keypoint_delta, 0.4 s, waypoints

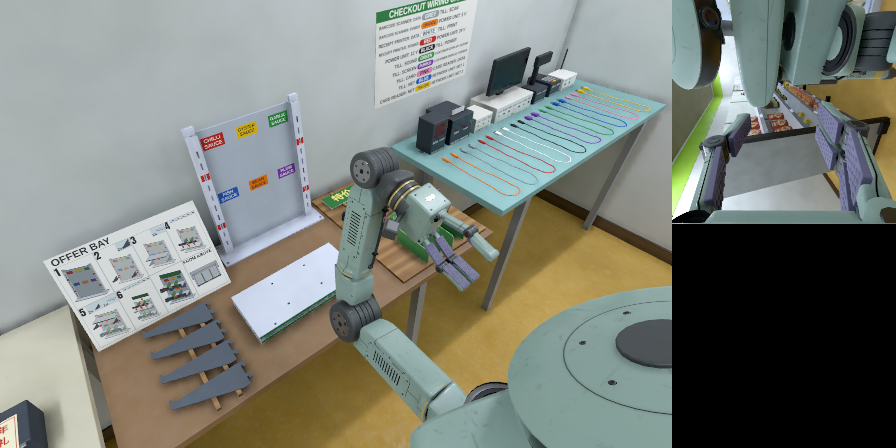R 200 458 406, 60 28 -75, -18 96 22, 72. Base. Camera 983, -3 66 75, 100 5 0

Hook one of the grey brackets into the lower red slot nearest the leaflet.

R398471479394462456470461452
